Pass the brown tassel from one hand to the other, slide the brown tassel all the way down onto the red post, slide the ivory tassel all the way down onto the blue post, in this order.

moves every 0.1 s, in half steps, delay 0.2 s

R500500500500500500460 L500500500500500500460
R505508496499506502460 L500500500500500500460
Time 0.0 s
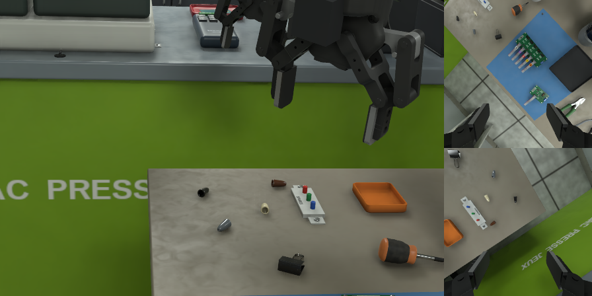C521 R515577559485599495411489544085e573461512 L526553408498598518580512441085e585459343

R512520491495514504460 L500500500500500500460
R518530486490520507460 L500500500500500500460
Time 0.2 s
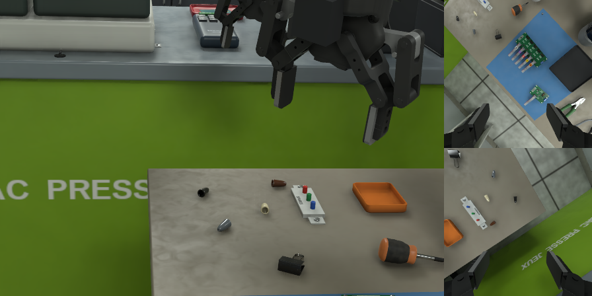C521 R515577559485599495411489545082e574461512 L526553408498598518580512441085e585459343

R520536483487526510476 L500500500500500500468
R523542479489530512500
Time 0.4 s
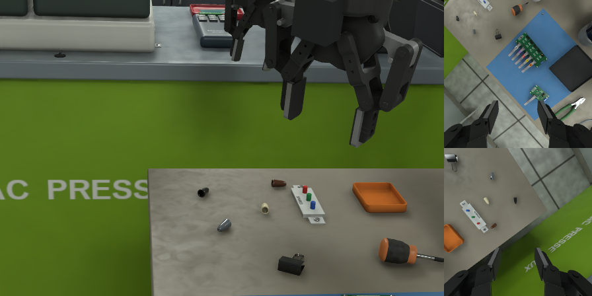C521 R516580558483598493415489551046e574461512 L526553408498598518580512441052e585459343

R527548477489532512500
R529550477486532512500
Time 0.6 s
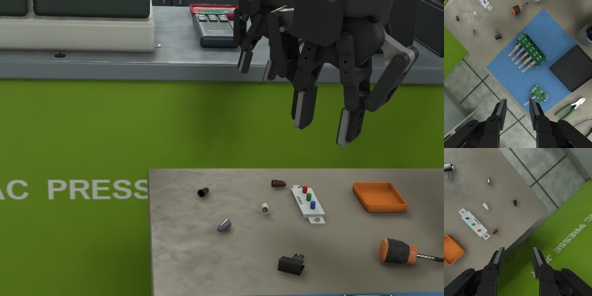C521 R518584555478597490421488560035e575461513 L526553408498598518580512441031e585459343

R528552476486532512500
R525552476487532510500
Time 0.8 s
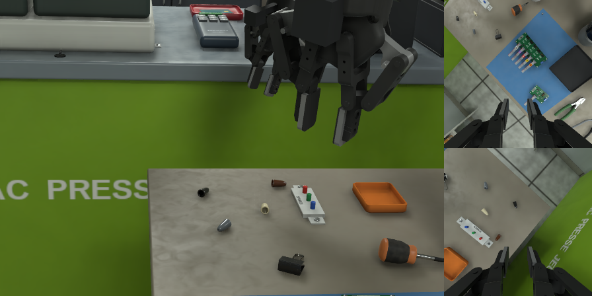C521 R522590553473596489430488570030e577461514 L526553408498598518580512441031e585459343

R525554476487532510500
R523556479486532512500
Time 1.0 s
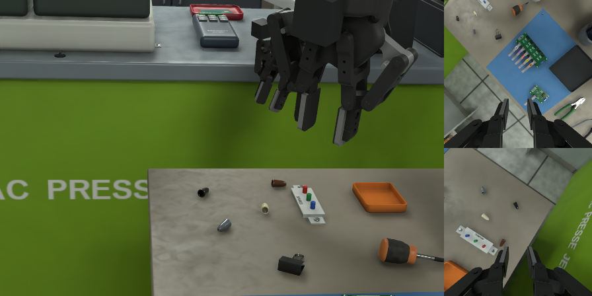C521 R524595550467594487439489579030e578461516 L526553408498598518580512441031e585459343

R520558480486530512500e532520571
R516552485489528512500e548526580
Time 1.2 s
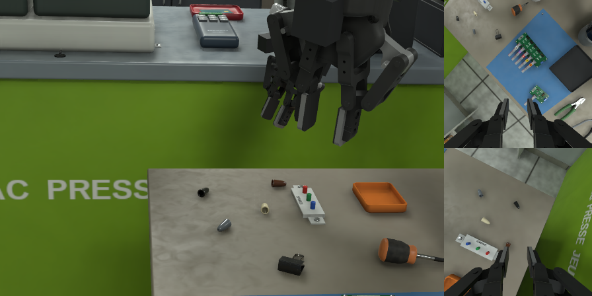C521 R527602548462592487450491586030e579462520 L526553408498598518580512441031e585459343

R508542489490526510500e550528577
R505534494491524508500e552532574
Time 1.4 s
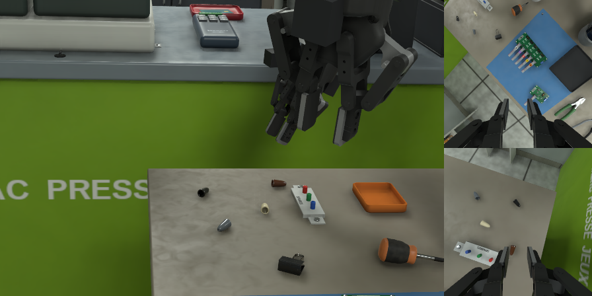C521 R529608546457589487460494592030e582464527 L526553408498598518580512441031e585459343

R501530496491520508500e556536572
R497526500492518507500e562542571
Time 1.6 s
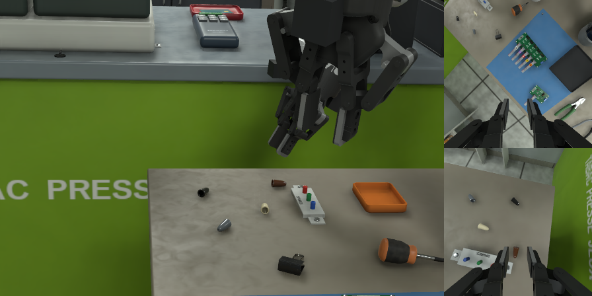C521 R530612545453588488469496595030e587467536 L526553408498598518580512441031e585459343

R497518500494512505500e554536558
R498508499498506503500e531520528
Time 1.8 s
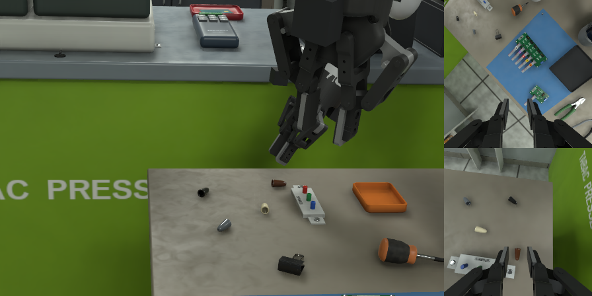C521 R530616544450586489477499597030e592471544 L526553408498598518580512441031e585459343

hold
hold
